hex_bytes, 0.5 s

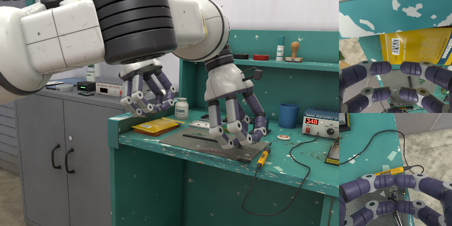R 227 311 882, 33 91 -27, -64 1 -76, 0, tips 29 -12 210, 29 10 210, -29 12 210, -29 -12 210. L -43 283 1110, 32 91 -27, 65 0 76, 15, tips 29 21 211, 29 -20 210, -29 -21 210, -29 20 210. Camera 354, 1 24 97, 100 -2 0

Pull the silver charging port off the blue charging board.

3EC7975F1800800800FFF8008008008008008008008008008008008007FF7FF800800800800EBA800800800800800800800800800800800800
